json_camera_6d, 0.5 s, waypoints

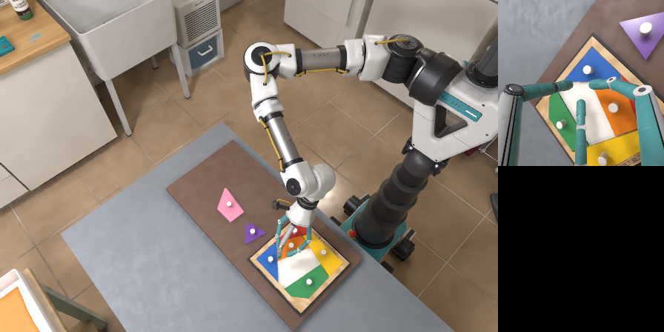R 106 270 1172, -28 80 53, 52 -33 78, 29, tips 0 -21 199, 18 10 199, -18 10 200. Base. Camera 1233, 0 -53 -85
{"arm": {"position": [0.106, 0.270, 1.172], "rotation": [-0.804, -0.498, 0.324, 0.523, -0.334, 0.784], "gripper": 0.029, "thumb": [0.000, -0.021, 0.199], "index": [0.018, 0.010, 0.199], "middle": [-0.018, 0.010, 0.200]}, "base": [0.000, 0.000, 0.000]}

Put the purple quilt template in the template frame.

{"arm": {"position": [0.051, 0.225, 1.200], "rotation": [-0.276, -0.815, 0.510, 0.831, 0.064, 0.552], "gripper": 0.029, "thumb": [0.000, -0.021, 0.199], "index": [0.017, 0.010, 0.199], "middle": [-0.017, 0.011, 0.199]}, "base": [0.000, 0.000, 0.000]}
